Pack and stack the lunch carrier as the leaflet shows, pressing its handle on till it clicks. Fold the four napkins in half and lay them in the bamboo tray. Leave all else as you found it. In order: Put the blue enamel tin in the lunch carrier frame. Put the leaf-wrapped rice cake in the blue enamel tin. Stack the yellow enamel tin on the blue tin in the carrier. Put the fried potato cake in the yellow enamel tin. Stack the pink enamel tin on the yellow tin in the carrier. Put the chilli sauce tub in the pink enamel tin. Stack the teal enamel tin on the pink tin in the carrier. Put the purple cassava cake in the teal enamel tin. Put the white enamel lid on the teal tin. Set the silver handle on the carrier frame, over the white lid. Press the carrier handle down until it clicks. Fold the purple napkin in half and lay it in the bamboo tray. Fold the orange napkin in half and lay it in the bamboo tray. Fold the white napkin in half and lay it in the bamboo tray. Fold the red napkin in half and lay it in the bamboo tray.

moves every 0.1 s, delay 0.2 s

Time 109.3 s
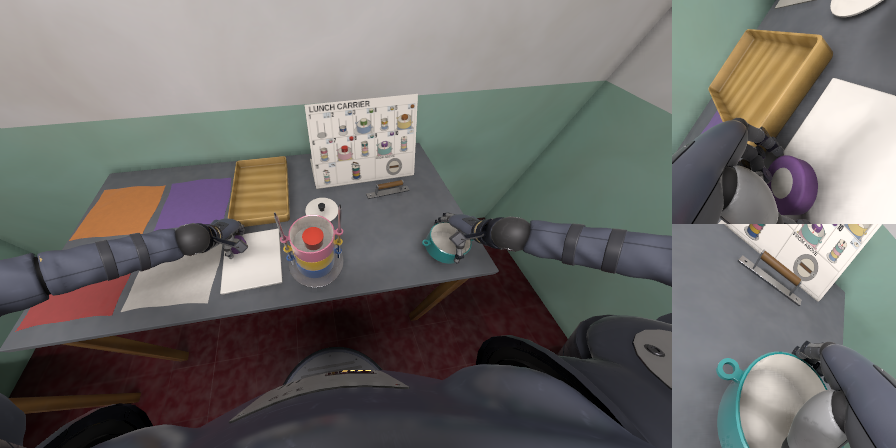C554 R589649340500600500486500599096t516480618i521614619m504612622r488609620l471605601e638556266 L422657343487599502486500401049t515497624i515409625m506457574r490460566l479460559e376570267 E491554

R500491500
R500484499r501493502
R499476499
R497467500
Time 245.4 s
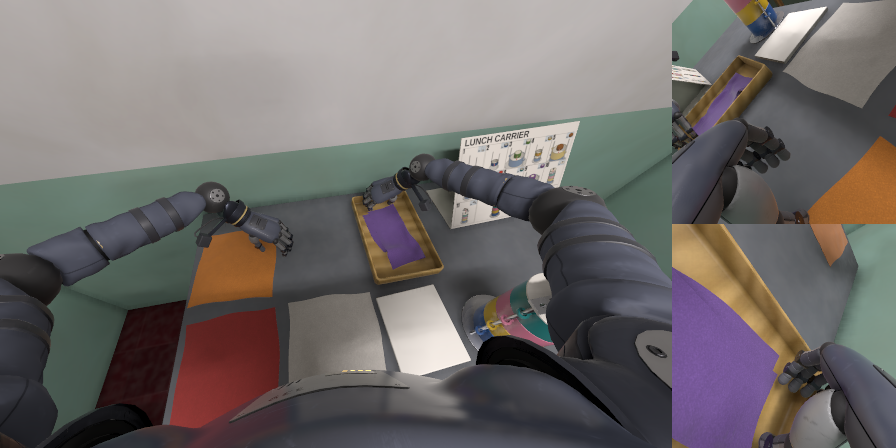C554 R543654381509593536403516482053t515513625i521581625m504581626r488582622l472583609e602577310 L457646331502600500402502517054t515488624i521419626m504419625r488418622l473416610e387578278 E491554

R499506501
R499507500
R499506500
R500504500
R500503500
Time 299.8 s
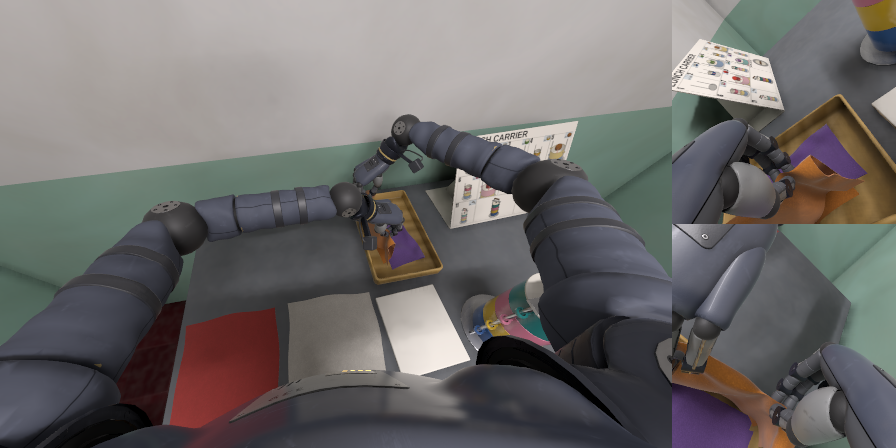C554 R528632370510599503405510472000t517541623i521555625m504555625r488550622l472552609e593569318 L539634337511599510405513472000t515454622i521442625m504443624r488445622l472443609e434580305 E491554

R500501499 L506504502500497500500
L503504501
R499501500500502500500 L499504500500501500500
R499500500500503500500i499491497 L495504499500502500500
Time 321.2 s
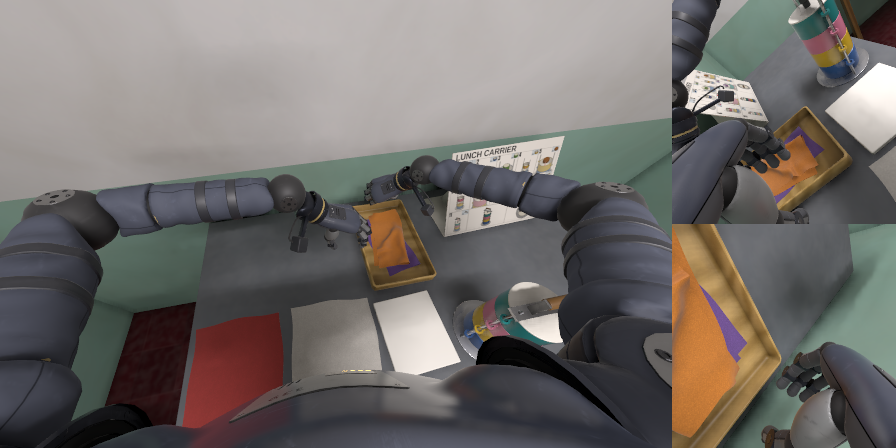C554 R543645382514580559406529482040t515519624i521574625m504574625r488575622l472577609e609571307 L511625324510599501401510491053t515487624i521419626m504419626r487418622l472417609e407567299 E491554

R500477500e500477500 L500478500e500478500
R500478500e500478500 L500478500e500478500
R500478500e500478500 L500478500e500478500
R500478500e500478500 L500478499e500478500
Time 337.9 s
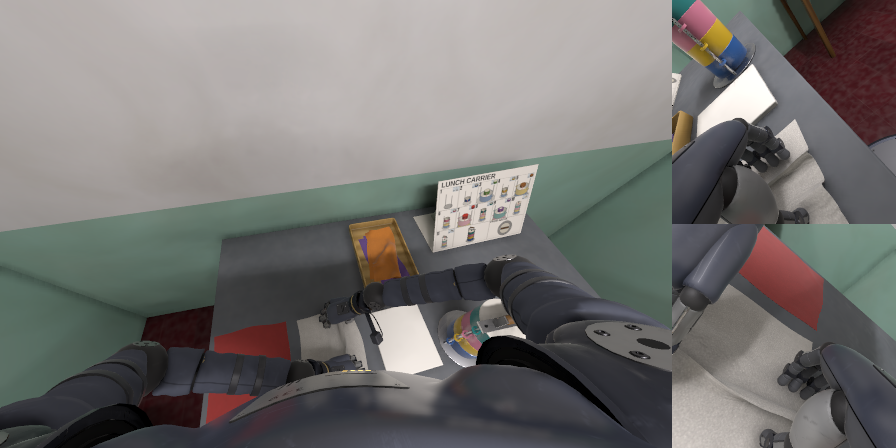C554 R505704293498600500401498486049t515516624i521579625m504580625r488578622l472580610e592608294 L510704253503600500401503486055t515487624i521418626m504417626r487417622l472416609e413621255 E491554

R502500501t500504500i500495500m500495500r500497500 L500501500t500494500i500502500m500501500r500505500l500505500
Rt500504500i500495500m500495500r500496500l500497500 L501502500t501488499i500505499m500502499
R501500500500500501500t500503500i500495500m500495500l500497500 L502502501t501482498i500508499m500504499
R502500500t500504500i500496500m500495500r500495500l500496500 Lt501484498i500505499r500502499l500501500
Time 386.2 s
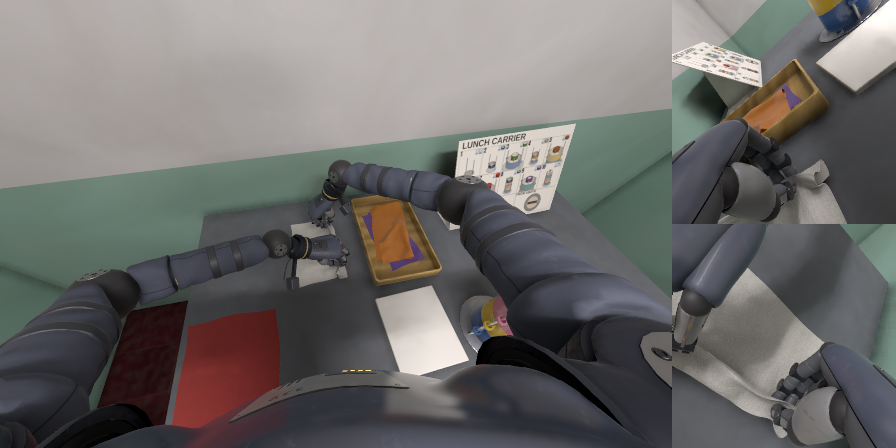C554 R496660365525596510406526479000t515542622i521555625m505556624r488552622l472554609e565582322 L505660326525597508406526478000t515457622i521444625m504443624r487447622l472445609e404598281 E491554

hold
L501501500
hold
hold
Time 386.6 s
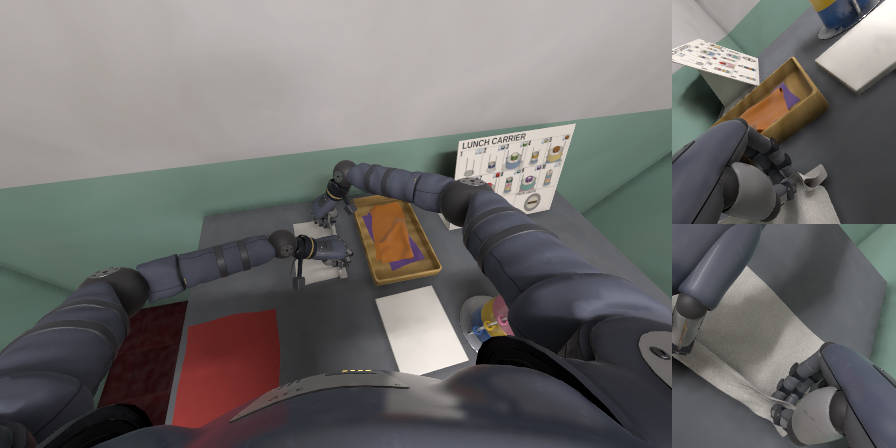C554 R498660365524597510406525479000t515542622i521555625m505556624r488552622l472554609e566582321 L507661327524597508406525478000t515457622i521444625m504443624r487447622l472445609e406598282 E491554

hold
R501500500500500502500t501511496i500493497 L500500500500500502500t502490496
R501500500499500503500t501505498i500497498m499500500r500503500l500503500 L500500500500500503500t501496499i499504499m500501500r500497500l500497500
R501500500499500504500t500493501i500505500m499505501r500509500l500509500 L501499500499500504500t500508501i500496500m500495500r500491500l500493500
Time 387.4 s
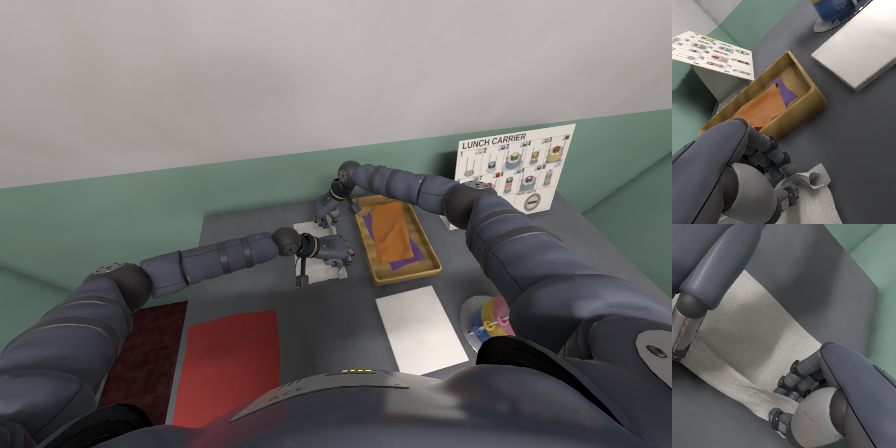C554 R498660365517598509404519478010t515535624i521560625m504561625r488560622l472562609e568584321 L507661327517598507404518478010t515465624i521440625m504439625r487439622l472438609e408598284 E491554

R500496500499500505500t500498500i500502500m500502500r500505500l500504500 L499495500499500505500t500502500i500498500m500498500r500497500l500497500
R498495500499500505500t500490500i500510500m500510500r500511500l500511500 L498494500499500505500t500509500i500490500m500491500r500490500l500490500
R498494500498500505500t500497500i500503500m500502500r500503500l500503500 L498494500499500505500t500502500i500498500m500498500r500498500l500498500
R497494499496502508500t500490500i500510500m500510500r500510500l501510500 L497495501497502505500t500510500i500491500m500491500r500491500l500491500
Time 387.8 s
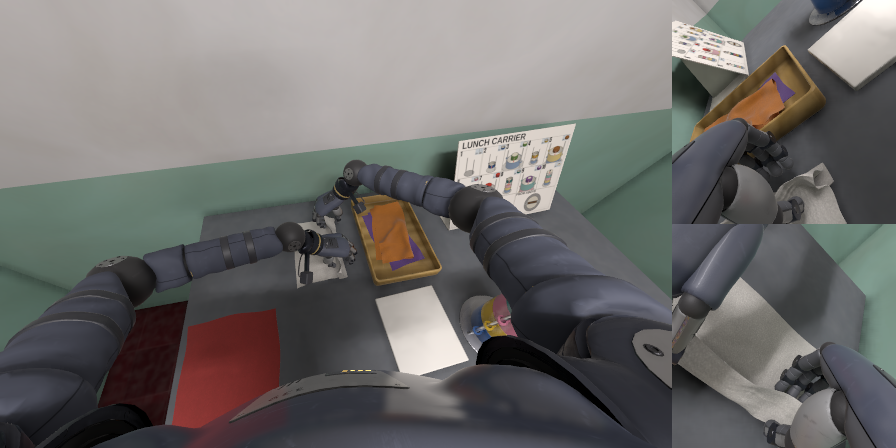C554 R498659365510599507403511478030t515525624i521569625m504569625r488569621l472571609e571585320 L507659327510599506403511478030t515476624i521431626m504431625r487430622l472428609e409596286 E491554

R497495498493504510500t500497500i500502500m500502500r500503500l501502500 L495494503496504504500t500502500i500499500m500498500r500498500l500498500
R495497497t500490500i500509500m500510500r500510500l500510500 L494495503497503503500t500510500i500491500m500491500r500491500l501491500
R493498497498501501500t500497500i500502500m500502500r500503500l500502500 L494497503498501502500t500502500i500498500m500498500r500498500l501498500
R491498496t500490500i500510500m500510500r500510500l500509499 L494499502t500510500i500490500m500490500r500490500l500491499
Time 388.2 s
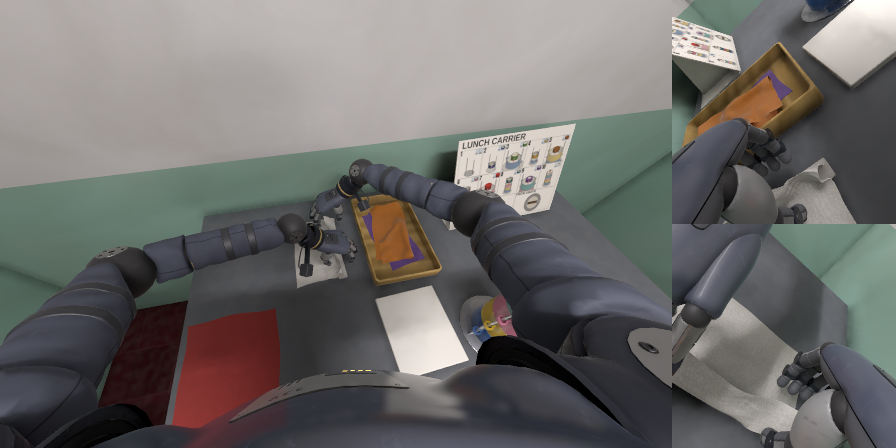C554 R496656364498600500402498481045t515517624i521577625m504577625r488578622l473580609e573587318 L505657328503600501402503481044t515483625i521424626m504423626r487423622l472421610e410593289 E491554

R492499496t500497500i500502500m500502500r500502500l500502500 L495499501t500502500i500498500m500498500r500498500l500498500
R493499497t500490500i500510500m500510500r500509500l500509498 L497499500t500510500i500490500m500490500r500490500l500494499
R494499498t500490500i500509500m500509500r500509500l500508498e497497502 L499499500t500511500i500490500m500490500r500490500l501494498
hold
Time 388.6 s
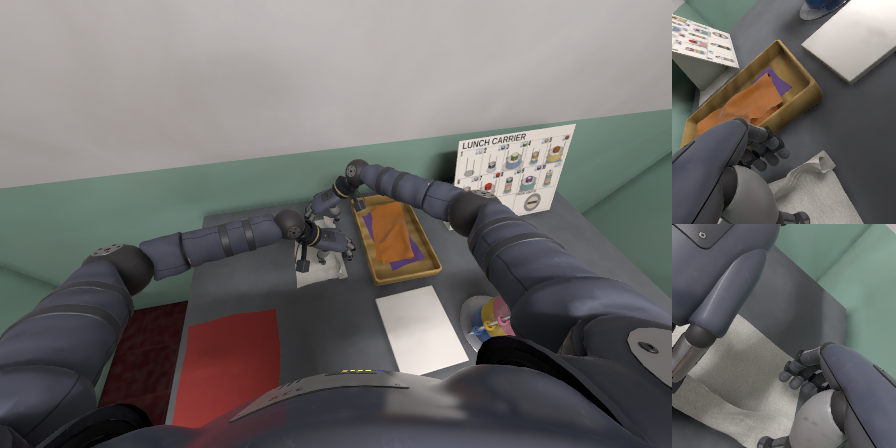C554 R493656363498600499402498482061t515509624i521585626m504585626r488585622l472588609e572587318 L503656328502600500402502481059t515490625i521416626m504416626r487416622l472414609e410591290 E491554

Li500496499l500496499
hold
hold
R495498500t500501500 L495497499t501497500i500502500m501502500r500502500
R490496500t500501500r500499500l500501500 L489494498t501498500m501500499r500506500l500503501
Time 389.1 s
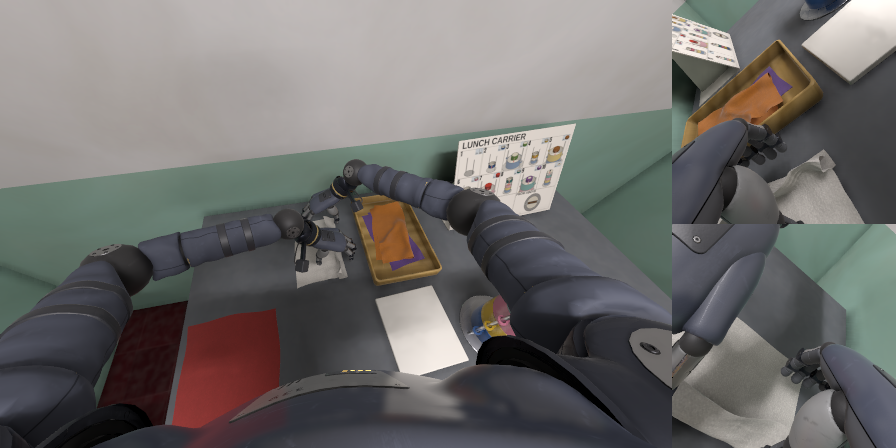C554 R491656362498600499402498482079t515499624i521594626m503594626r487594622l473594607e571586319 L502656328502600500402502481080t514501625i521406625m503406626r487406622l473407607e409591290 E491554

R484495500t500506501i500498500m501499500 L485494497t501492501i500506501m500502500
R482496500t500502500i500499500 L482496496t500497500i500505500m500505500r500504500l500505501e485492494
R480499499t500505500i500498500r500499500 L480500496i500504500r500504500l500504501
R480504500t500499500i500499500m500499500r500499500l500499500 L480504496t500496499i500503500m500505500r500504500l500504501
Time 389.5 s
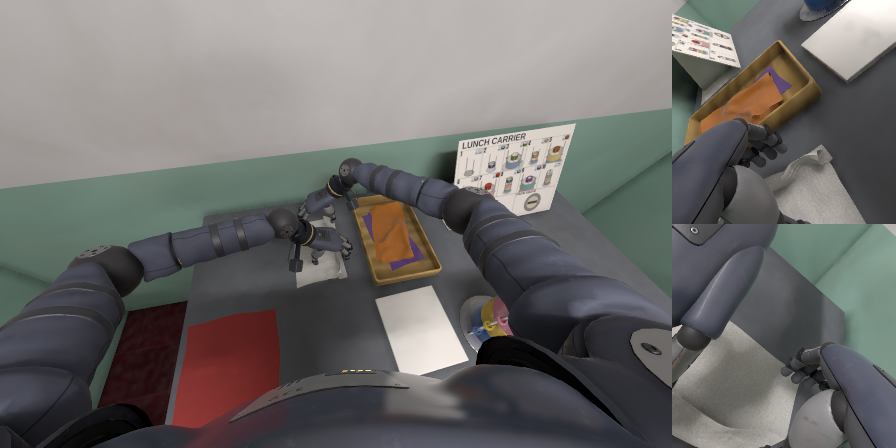C554 R488654362498600499402498482078t515501625i521593626m504594626r487594622l472594607e567586319 L498654327502600500402502481075t515498625i521409626m504407625r487410622l473409608e405590288 E491554

R484510500500500501500t500503500i500497500m500498500r500499500 L484509496500500501500t500498500i500504500m500505500r500504500
R489513500500500502500t500498500i500500499m500499500 L488513498500500502500t500497500i500504500m500505500l500502500
R494514499500500502500i500501500 L494515499i500500499m500501500
R499513500500500502500 L499514500499500502500t500493500i500502500m500501500
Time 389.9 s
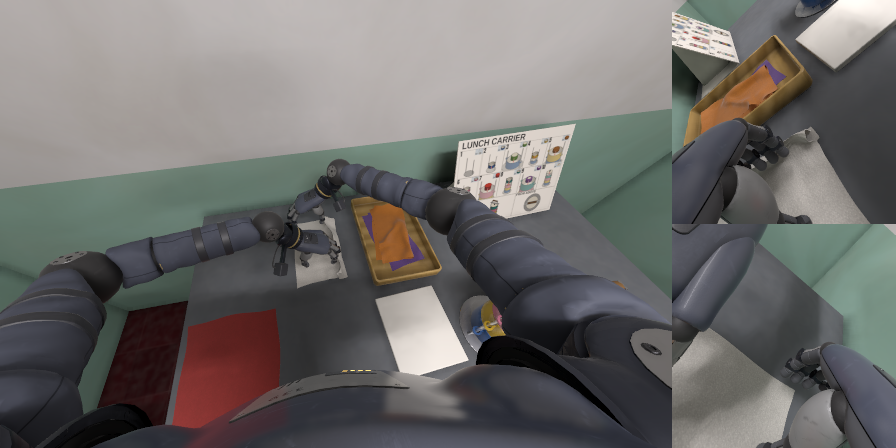C554 R479657362498600499402497482072t515504625i521590626m504592626r488593622l472594607e558588319 L490656326501600500402501481063t515493625i521416626m504415625r487415622l473414610e400589284 E491554

R504510501500500502500 L503510500499500503500t500498500i500501500m500501500
R507507502500500502500 L506506501500500503500t500497500i500503501m500502500
R511503502 L509502502500500502500t500501500i500499500m500501500
R514501502 L512500502i500499500
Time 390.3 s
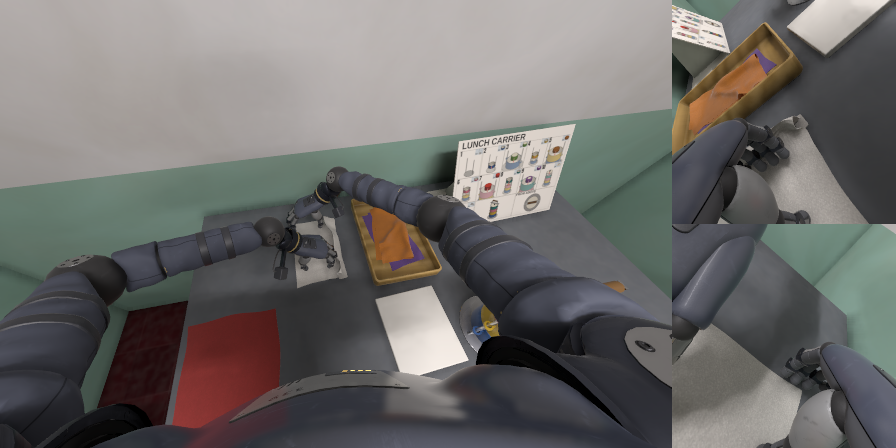C554 R478662362495600499402495482075t515502625i521592626m504592626r488593622l472594607e556591318 L489662326498600499402498481057t515489625i521417625m504416625r487416622l473415609e401591284 E491554

R515499502 L513500502
R514499502500500499500 L512500502500500499500
R514499502500500497500e510494503 L511499502501500497500
R514498502501500497500 L510498502501500496500
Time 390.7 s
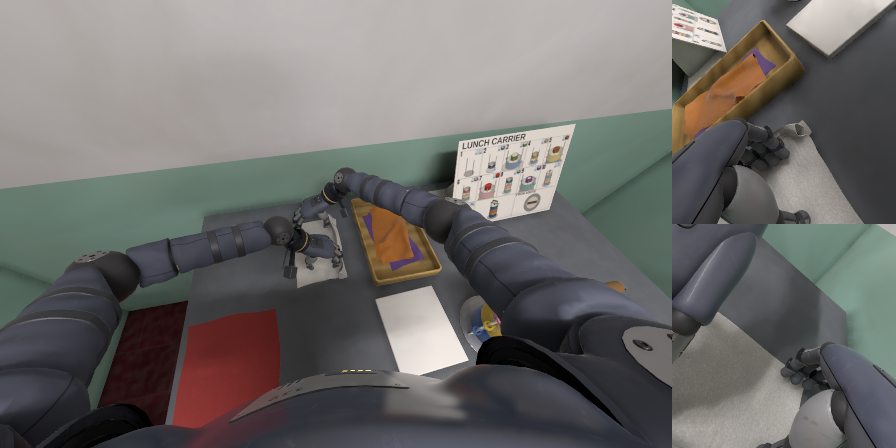C554 R484662363494600499402494482075t515502625i521592626m504592626r488593622l472594607e561591317 L494662327496600499402496481057t515489625i521417626m504417626r487416622l473415609e405592287 E491554

R514498501501500497500 L509499502501500497500
R512499500500500497500 L508499501501500497500
R507500500
hold
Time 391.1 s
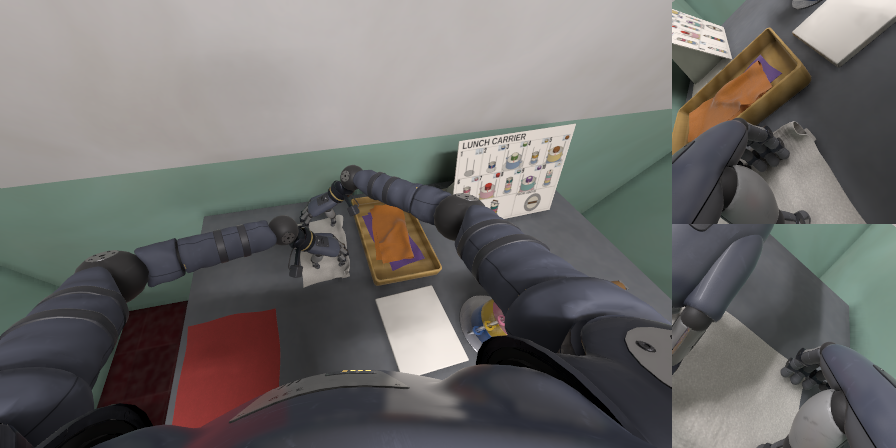C554 R490662364498600500402498482075t515502625i521592626m504592626r488593622l472594607e566589318 L498662327501600500402501481057t515489625i521417626m504417626r487416622l473415609e408593287 E491554

L499500500
hold
hold
R501499500t500498500i500501500m500502500r500502500l500502500 L501499500
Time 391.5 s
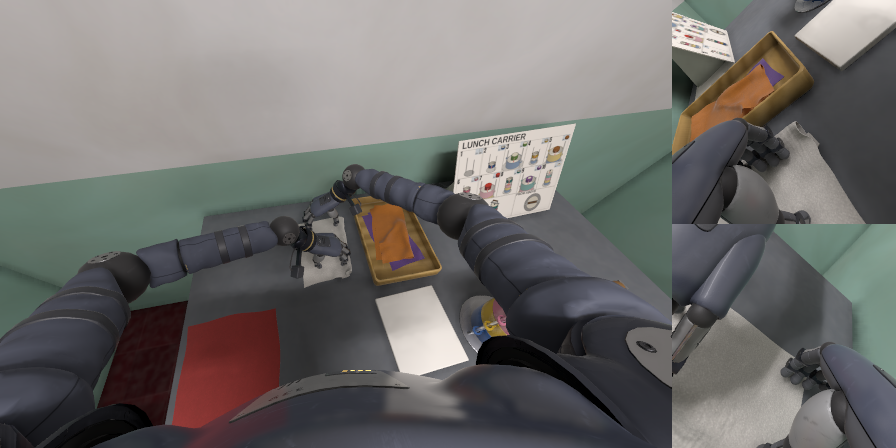C554 R492662364500600499402500482075t515502625i521592626m504592626r488593622l472594607e566589318 L499661328503600501402503481057t515489625i521417626m504417626r487416622l473415609e408593287 E491554

R502496499t500497500i500502500m500503500 L503496501500500498500
R504493498500500499500 L505493501500500496500
R509496497 L508494501501500495500
R511500497501500499500 L511496501501500495500
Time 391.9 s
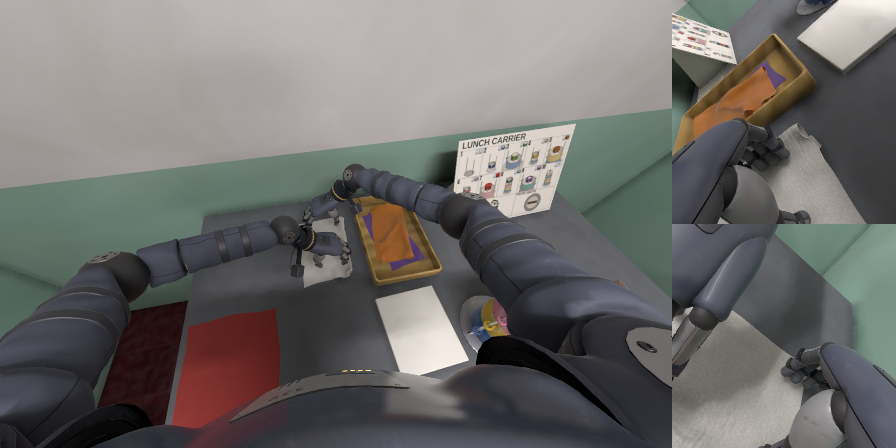C554 R492661364500600499402500482079t515500625i521594626m504594626r487594622l472596607e567589318 L500660328505600501402505481057t515489625i521417626m504417626r487416622l473415609e408593287 E491554

R509505498 L511498502
R505507499500500501500 L507499502
R502507500 L503500501
R501506501
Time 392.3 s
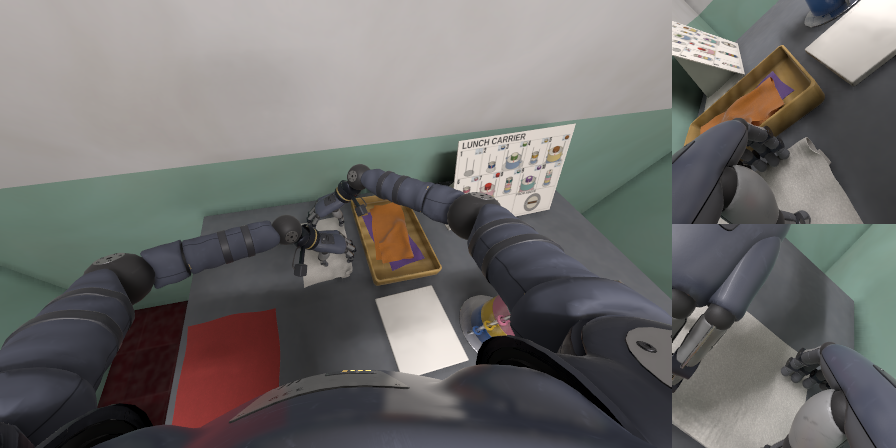C554 R496661363501600500402501482080t515499625i521594626m504594626r487594622l472595607e571588318 L504659329510600501402510481057t515489625i521417626m504417626r487416622l473415609e409595287 E491554

R501506500
R500503500499500501500
Rt501504500i500498500m500499500r500495500l500496502
R500502499t501510501i500495501m500497500
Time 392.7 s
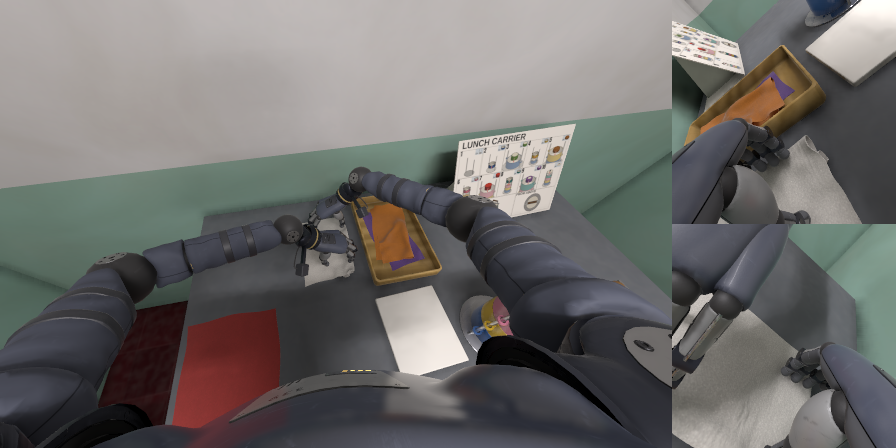C554 R496663363500600500402500482080t514499625i521594626m504594625r487594622l472595607e571590317 L505659329510600502402510481057t515489625i521417626m504417626r487416622l473415609e410595288 E491554

R500502499500500500500t501516501i500492501m500495500
Rt501511501i500495500r500497500l500498501
Rt501506500i500499500m500498500l500498501
Rt501504500i500500499m500499500r500497500l500497501
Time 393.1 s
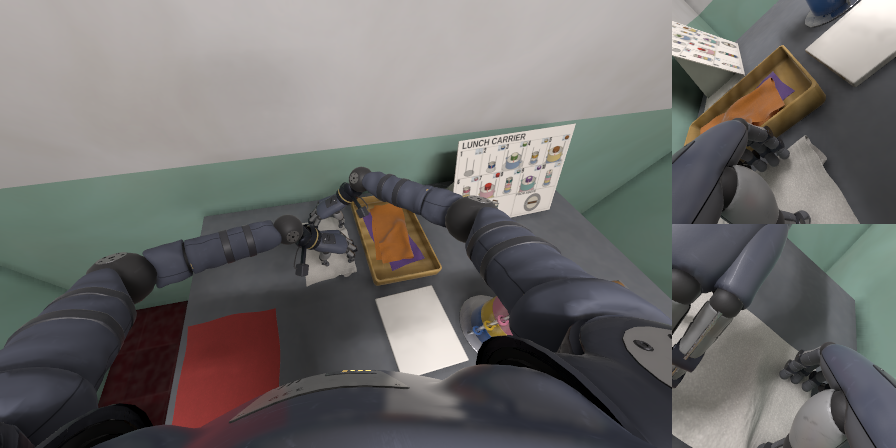C554 R497663363500600500402500482070t514505625i521588626m504591625r488590622l472591608e571590317 L505659329510600502402510481057t515489625i521417626m504417626r487416622l473415609e409595288 E491554

R498502499t501501500i500501500r500497500
R497502499t501505500i500498500m500498500l500497500
R497502499r500498500
R497502499t501509500i500497500m500498500
R496502499t501515499i500494499m500496499r500498500l500499500
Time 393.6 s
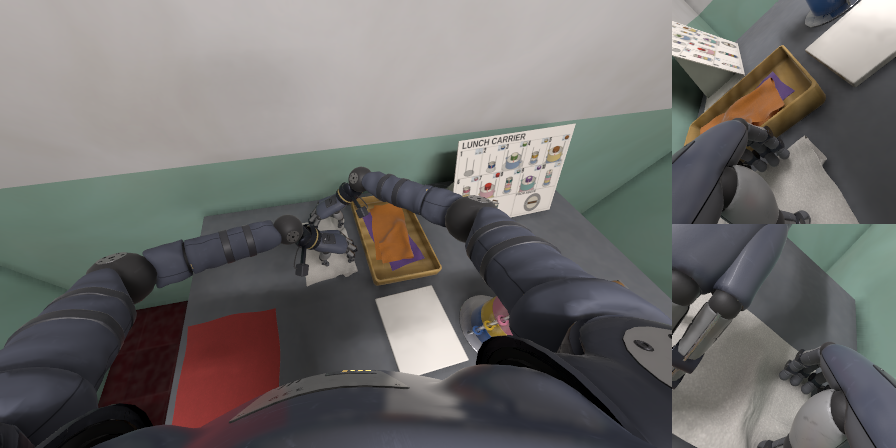C554 R496663363500600500402500482067t514506625i521587626m504589625r488586622l472588610e570590317 L505659329510600502402510481057t515489625i521417626m504417626r487416622l473415609e409595288 E491554

R496502499t501516499i500493500m500496500r500498500l500498500
R497502499t501515498i500492499m500494499r500495500l500495500
R497502499m500495500r500495500
R497502499500500500500t501501500i500500499m500498500r500498500l500499500
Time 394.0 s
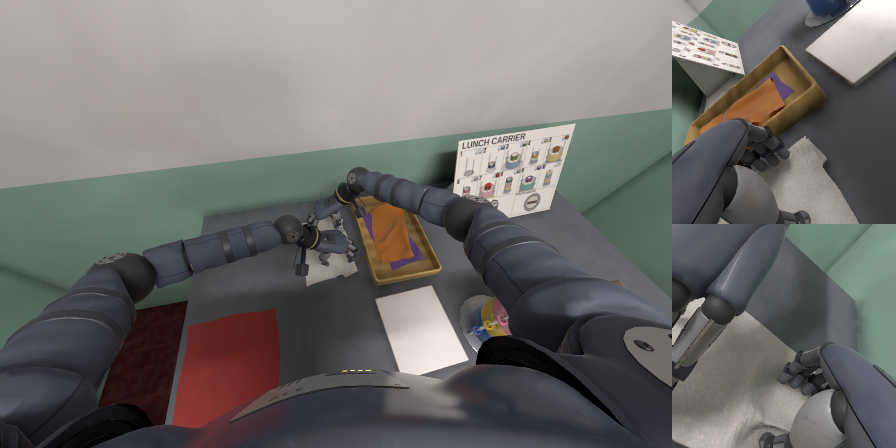C554 R495663363500600500402500482053t515515625i521581626m505585625r488584622l472585609e570590317 L505659329510600502402510481057t515489625i521417626m504417626r487416622l473415609e409595288 E491554

R497502499t500493501i500504501r500501500l500502500
Rt500490501i500506501m499502501r500503500l500503500
R498502499i500502500m499500500r500501500l501500500
R498502499t500493500m500499500l500499500
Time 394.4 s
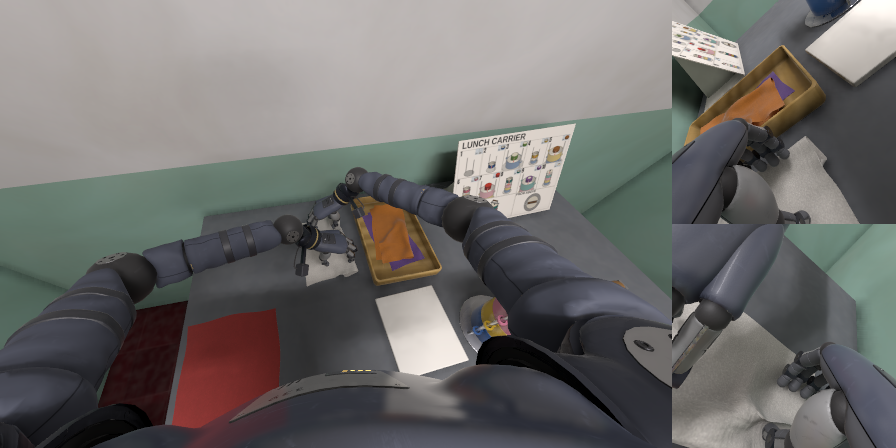C554 R494663363500600500402500482045t515520624i521578625m505581625r488580622l472583609e569590317 L505659329510600502402510481057t515489625i521417626m504417626r487416622l473415609e409595288 E491554

R498502499t500499500i500499500m501500500r500495500l500495500
R499502499t500508500i500496500m500499500r500494500l500494500
R499502499t501515499i500493500m500497500
Rt501520497i500491499m500496499
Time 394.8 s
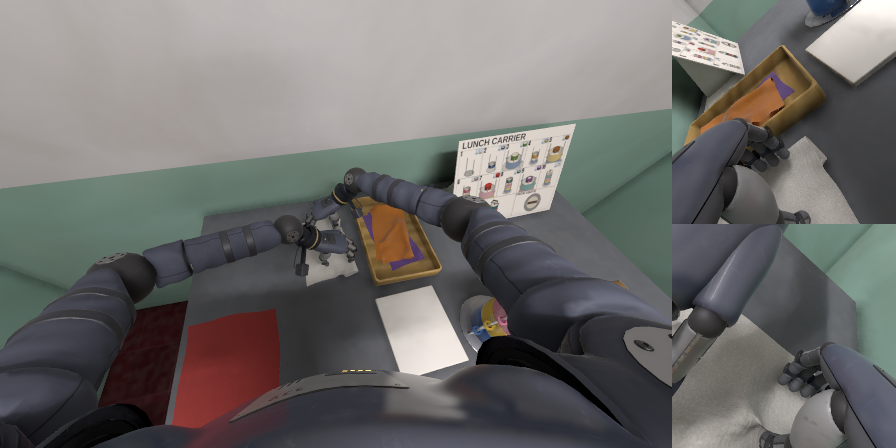C554 R493663363500600500402500482052t515514624i521580625m504581625r488580622l472582609e568590317 L505659329510600502402510481057t515489625i521417626m504417626r487416622l473415609e410595288 E491554

R498502499t501516497m500496499r500497500l500498500
Rt501507499m500496500r500495500l500496500
Rt500498501r500494500l500495500
Rm500498501l500495500
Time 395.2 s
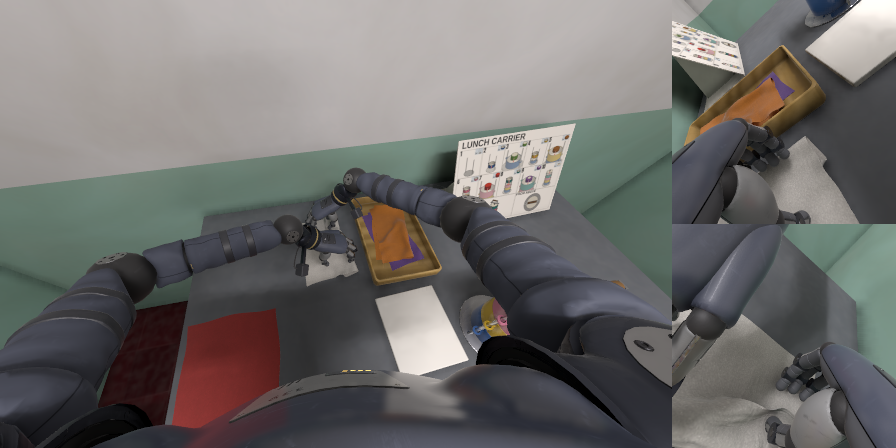C554 R492663362500600500402500482029t516531622i521571625m504577624r488575622l473577609e568590317 L505659329510600502402510481057t515489625i521417626m504417626r487416622l473415609e409595288 E491554

R501501500t499496501r500497500
Rt499496501i500500501r500498500l500498500
Rm500498500
Rt500497501r500499500l500499500
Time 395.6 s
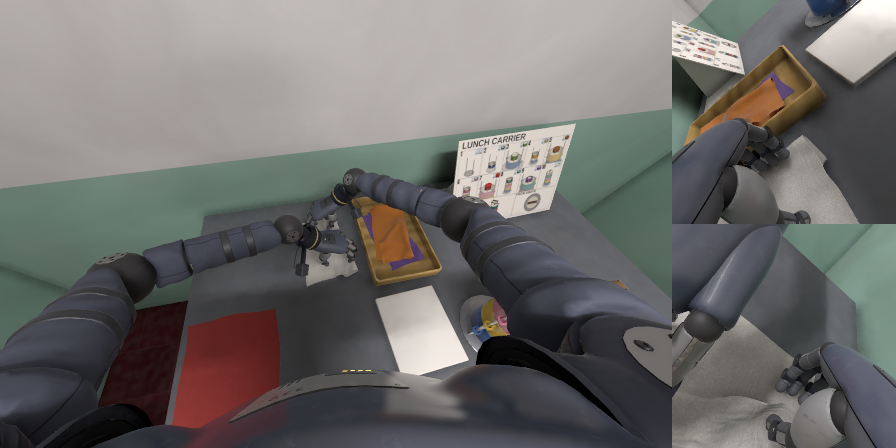C554 R492663362500600500402500482028t516530623i521570624m504575625r488569622l472571609e568590317 L505659329510600502402510481057t515489625i521417626m504417626r487416622l473415609e410595288 E491554

Rr500499500l500499500
Rr500499500l500498500 Lt500502500i500498500m500498500r500498500l500497500
R501498501m500499500r500499500 L502500500l500498500
R500494502r500499500 L505500500t500502500i500498500m500498500l500498500e503497504
R500490502t500496501i500502500m500501500r500502500l500502500 L507500500t500504500i500497500m500496500r500497500
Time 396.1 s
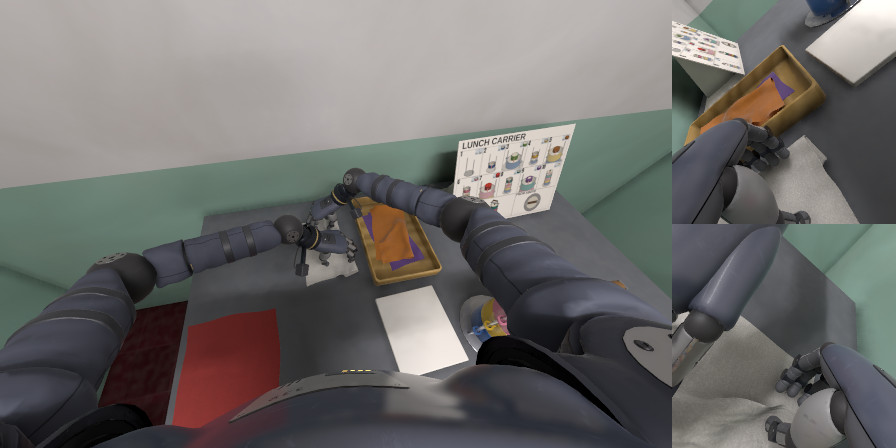C554 R492663362500600500402500482028t515528623i521570625m504573625r488567622l472569609e568590317 L505659329510600502402510481059t515490625i521416626m504416625r487415622l472413609e410595288 E491554

R501489501i500501500m500499500r500503500l500503500 L508500501500500501500t500502500i500498500m500498500r500498500l500498500
R503491501t500489500i500509500m500507500r500512500l500513500 L508502500t500504500i500496500m500496500r500496500l500497499
R504493501t500493500r500511500l500515501e506494502 L508502501500500501500
R505496501500500501500t500491500i500508500m500507500r500510500l501509500e506496501 L505504501500499502500i500498500
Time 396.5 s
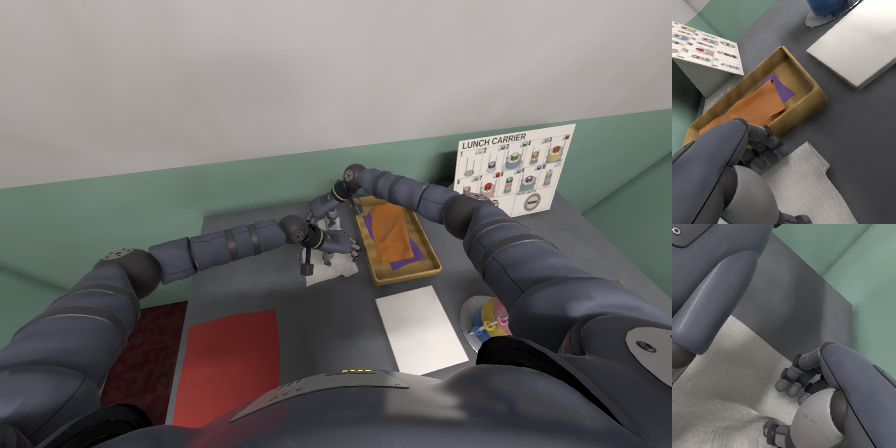C554 R493659363500600500402500482033t515524625i521571625m504573625r488569622l472571609e569589318 L508659329509600502402509481065t515493625i521413626m504413625r487412622l472410609e412594289 E491554

R505499501500500502500t500498500i500501500m500502500r500503500l501506500e505501499 L502504501500500502500
R503502500499500503500t500491500i500506500m500506500r500507500l500504499e502503498 L501504500
R501505499499500503500t500494500i500501500m500504500r500503500l500503499 L501504499500500501500l499496499
R500507500499500503500t500491500i500508500m500507500r500507500l500503499 L500505499
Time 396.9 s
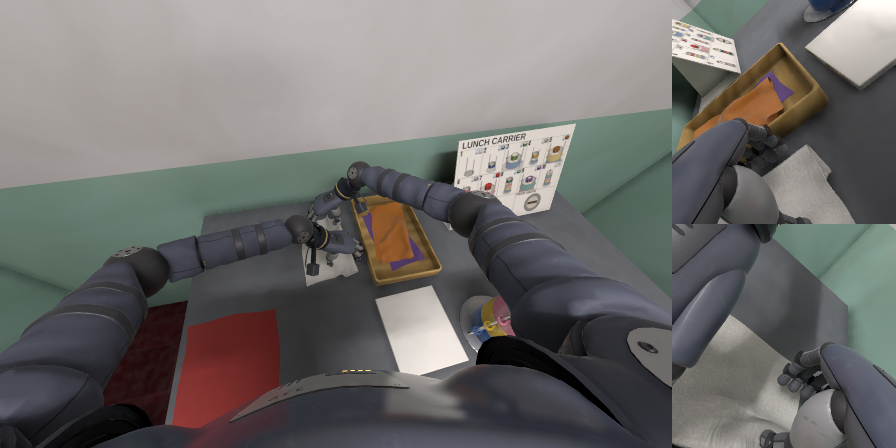C554 R495658363498600500402498482050t515515625i521580625m504580625r488580622l473586610e572588318 L510661329507600501402507481070t515496625i521411626m504411625r487410622l473412610e414595290 E491554

R500509500499500504500t500487500i500514500m500513500r500513500l500511496 L500505500499500501500
R500508500500500504500t500487500i500514500m500512500r500513500 L500504500500500500500
R500506500500500503500 L500504500501500499500i500501500m500502500r500501500l500501500
R498503500499500503500l499505498 L499504500500500498500t500499500m500501500r500506500l500505501
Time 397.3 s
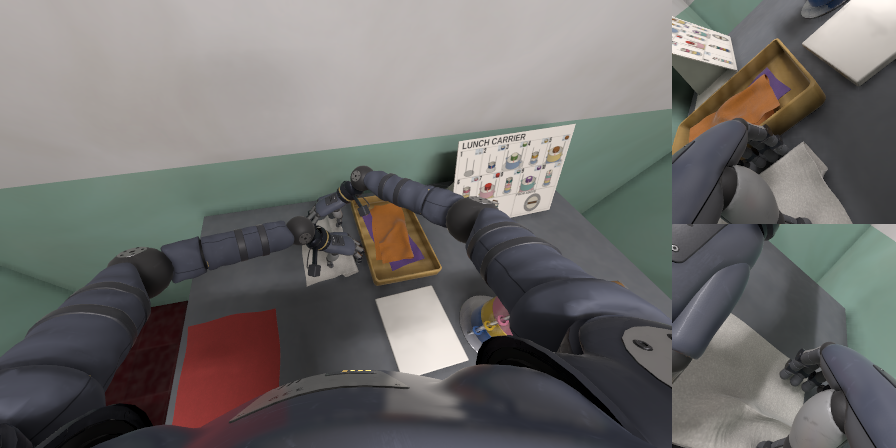C554 R495662363493600498402492482076t515502625i521592626m504592625r488593622l473591608e571590317 L510663329505600501402505481070t515496625i521411626m504411625r487410622l472409609e416595291 E491554

R495502499 L500504500t500492500i500503500m500502500
R494503499 L501504500500500499500t500486500i500506500m500503500l500503500
R494503499 Lt501482500i500507500m500504500r500502500
R494502499t500505501 L503504501i500506500m500504500r500502500l500502500
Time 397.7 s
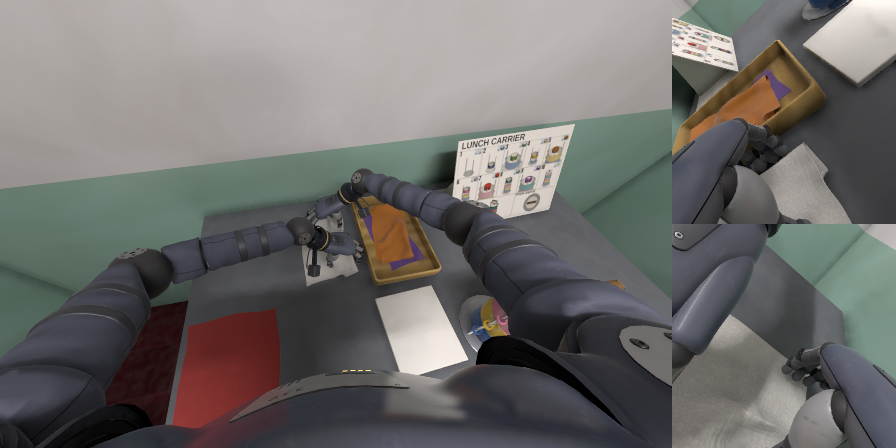C554 R493662363489599498402489482089t515493624i521597626m504597625r488597622l472597606e570592317 L510663330507600501402507481069t515497624i521413626m504412625r487415622l472413609e416596291 E491554

R493502499 L504504501500500498500t501479499i500506500m500505499r500503500l500503500
R494502499t500507501 L504504500t501479498i500506499m500505499r500504500l500504500
R494502499t501507501 L504504500t501480498i500506499m500505499r500505500l500504500
R494502498t501507501 L505504500t501482498i500506499m500506500r500507500l500506500
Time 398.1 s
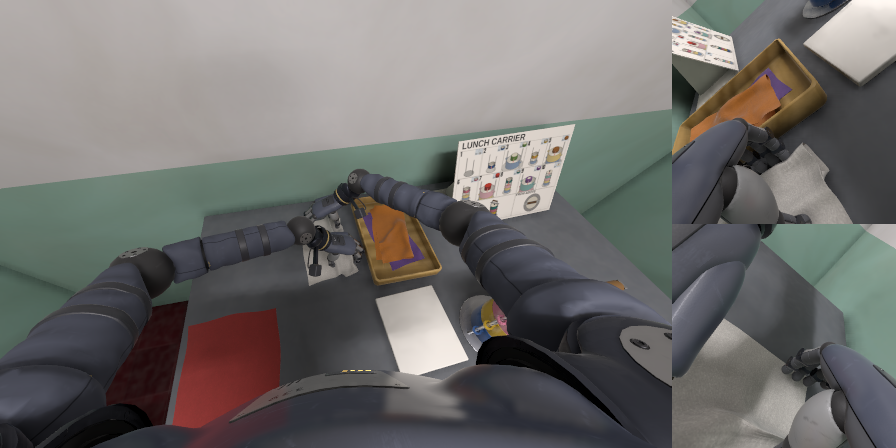C554 R491662363490599498402490482089t515493624i521597626m504597625r488598622l472598606e568592317 L511663330506600501402506481053t515488625i521422625m504419625r487419622l472417609e416596291 E491554

R494502498t501506501 L504503500t501488499m500506500r500507500l500506500
R493502498 L504503500501500497500t500493499i500501500m500503500r500504500l500504500
R493502499t501506501 Lt500499500i500498500m500500501r500499500l500499500
R493502499 L503503500t500503501i500496501m500498501r500496500l500497500
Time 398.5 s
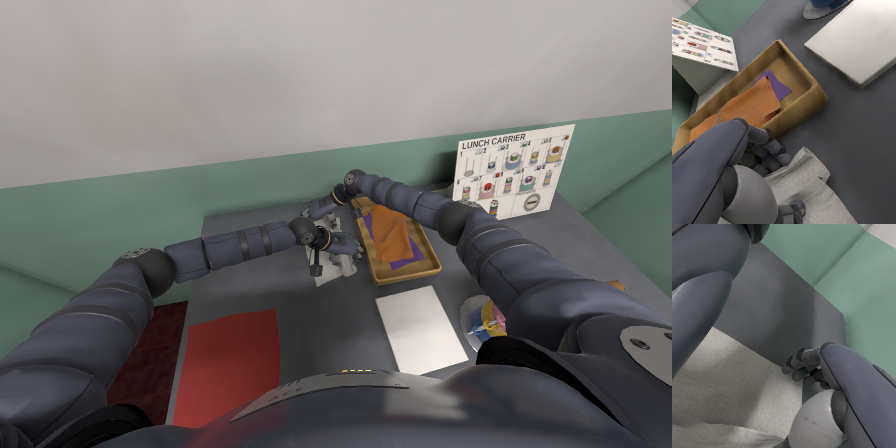C554 R488662362490599498402490482087t515495624i521597626m504597625r488598622l472598606e567592317 L512663330507600501402507481038t515479624i521427624m504425625r487426622l472424609e417596291 E491554

R494502499 L503503501t500503501i500496501m500498501l500496500
R496502499 L502504501t500503501
Lm500499500
Lt500501500
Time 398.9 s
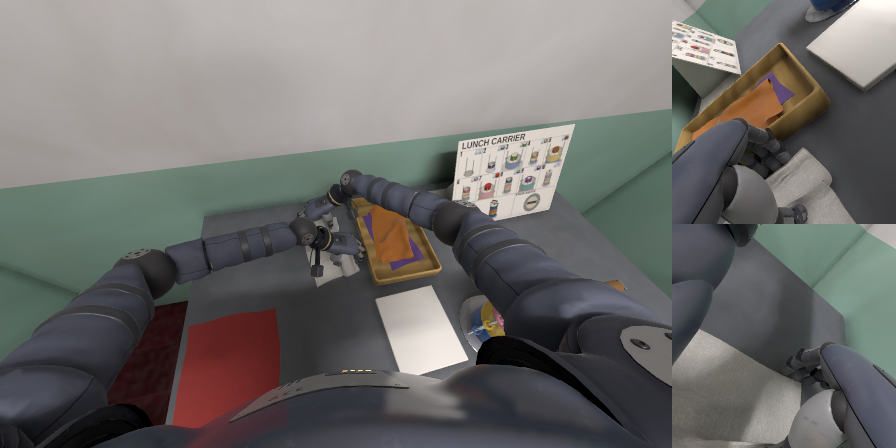C554 R485662362490599498402490482085t515497624i521597626m504597625r488598622l472598606e565592317 L513663330508600502402509481045t515484625i521423625m504423626r487423622l472421609e417597291 E491554

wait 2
R501500500500500499500
R502495500501500497500 Lt500499500
R501489501501500496500t500501500
R498485501501500497500t499497500
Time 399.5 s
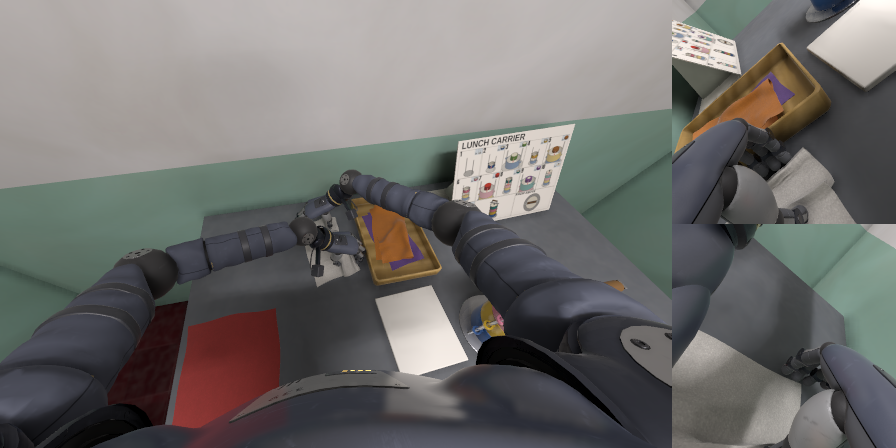C554 R485662362491600498402490482083t515499625i521597626m504597625r488598622l472598606e564592317 L513663330508600502402509481047t515485624i521423626m504423626r487422622l472420609e417597291 E491554

R491487499500500498500t499496499 L500504499
R483490497e491492505
R477496496500500501500
R475502496500500502500t500499500 L499504500t500499500
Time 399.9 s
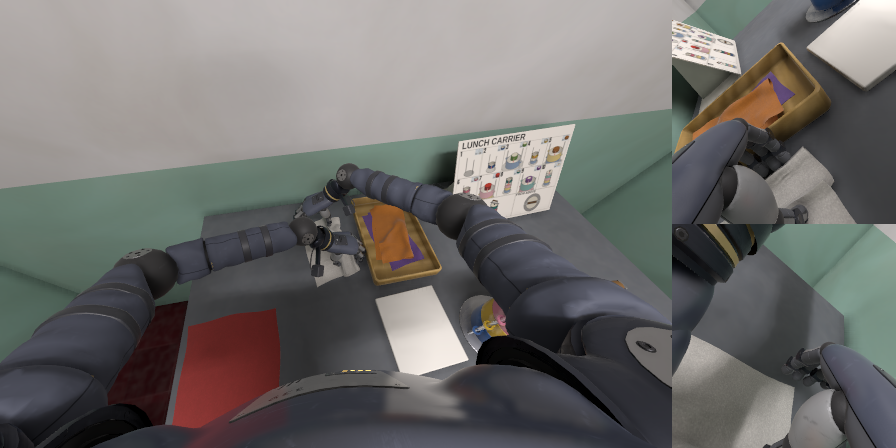C554 R484657362495600499402495482084t515498625i521597626m504597625r488598622l472598606e565589319 L513663330508600502402509481046t515484624i521423626m504423626r487422622l472420609e417597291 E491554

R479508496499500503500 Lt500499500
R485512497
R492514499500500502500 Lt500499500
R496513500500500502500
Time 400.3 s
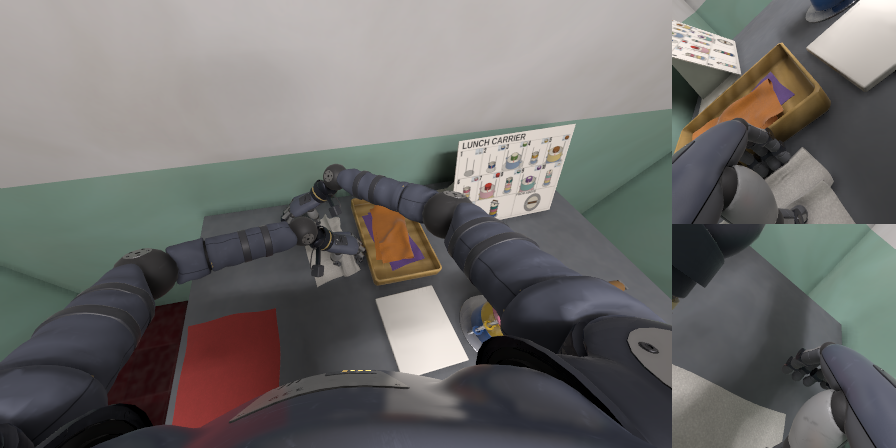C554 R474657360493600498402493482086t515496624i521597626m504597625r488598622l472598606e558589319 L513662330508600502402509481046t515484624i521423626m504423626r487422622l472420609e417596291 E491554

R499510500
R500507500500500501500
R499504501
R497503500 Lt500498501
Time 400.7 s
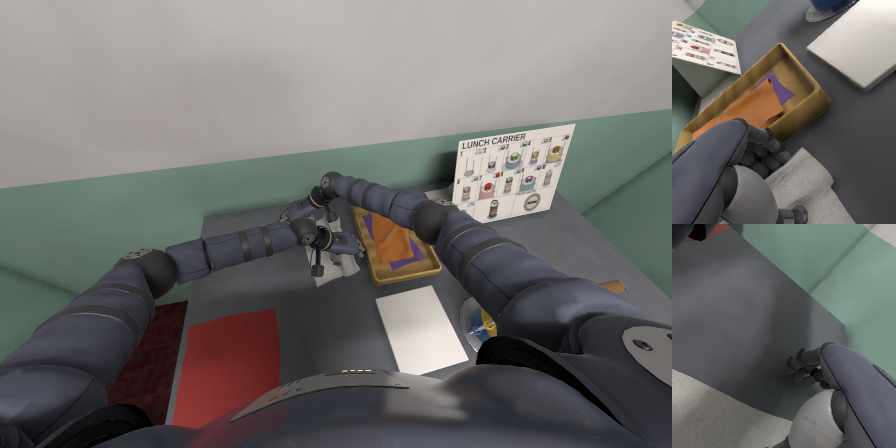C554 R472662359491600498402490482086t515496624i521597626m504597625r488598622l472598606e554592317 L513662330509600502402509481046t515484624i521423626m504423626r487422622l472420609e417597291 E491554

R495503499
R492503499t500503501
R490503499
R489502498t500508502
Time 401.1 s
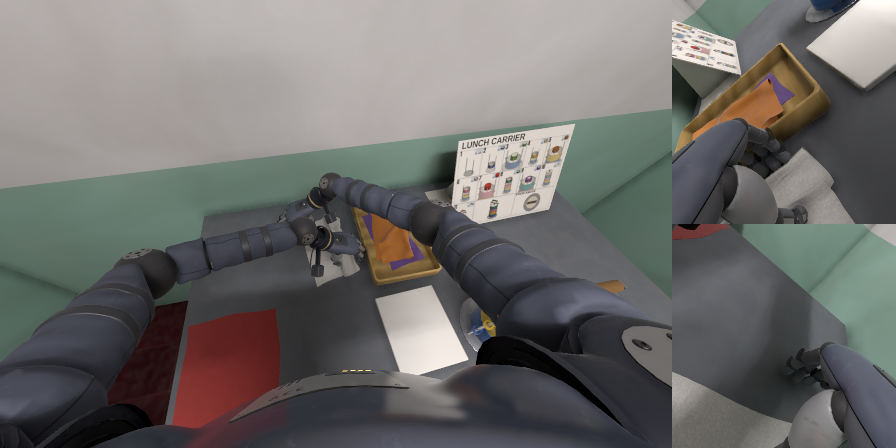C554 R470662359491600498402490482090t515492624i521597626m504597625r488598622l472598606e553592317 L513662330509600502402509481046t515484625i521423626m504423626r487422622l472420609e417597291 E491554

R489502498t500510502
R489502498t500511502
R489502498t500512502 Lt501498500
R489502498t500512502 Lt501497499
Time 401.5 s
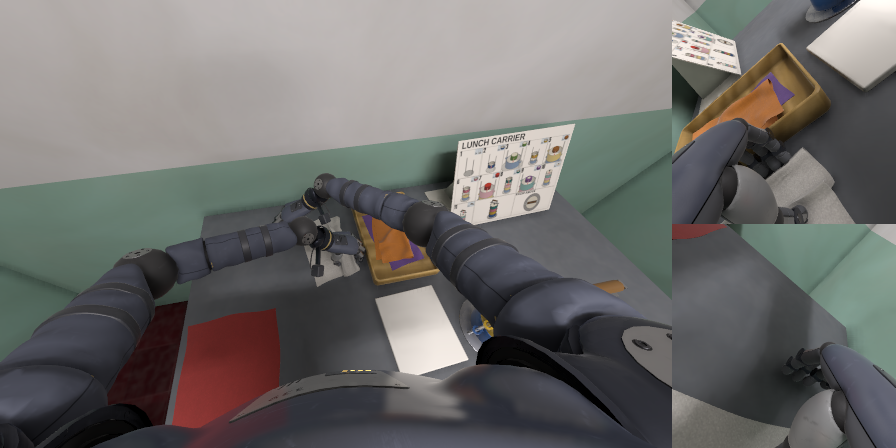C554 R466663358491600498402491482092t515490623i521597626m504597625r488598622l472598606e549592317 L513662330508600502402509481046t515484625i521423626m504423626r487422622l472420609e417596291 E491554

R492500498t500512502
R496497499500500500500t500512502
R500493500t500509501
R505490501t500499500e510493506
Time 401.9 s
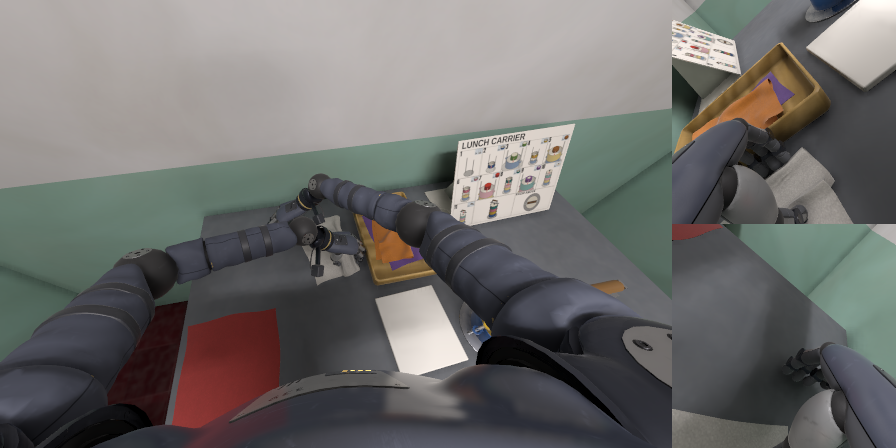C554 R463662358491600498402491482085t515497624i521597626m504597625r488598622l472598606e545592316 L513662330508600502402509481046t515484624i521423626m504423626r487422622l472420609e417596291 E491554

R506492501t500494499
Rt500493499 Lt500498500
R500500500t500495499
hold
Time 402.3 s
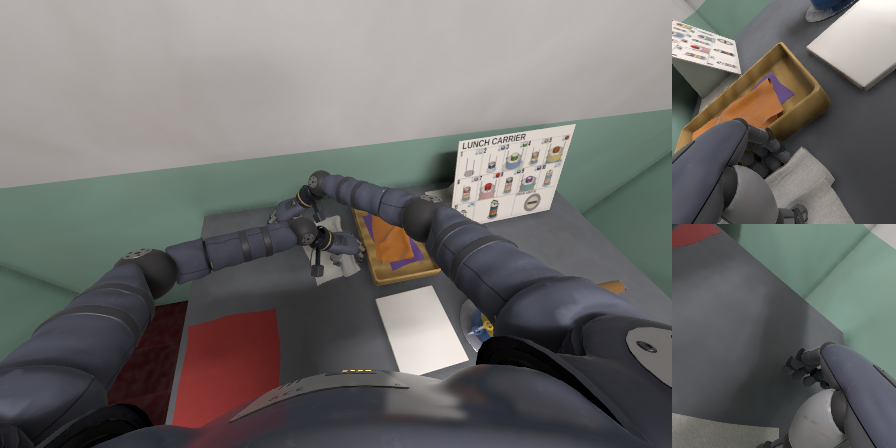C554 R464659358491600499402491482082t515500625i521597626m504597625r488598622l472598606e549590318 L513663330508600502402509481046t515484624i521423626m504423626r487422622l472420609e417597291 E491554

hold
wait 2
R501500502 Lt500498501
hold
hold
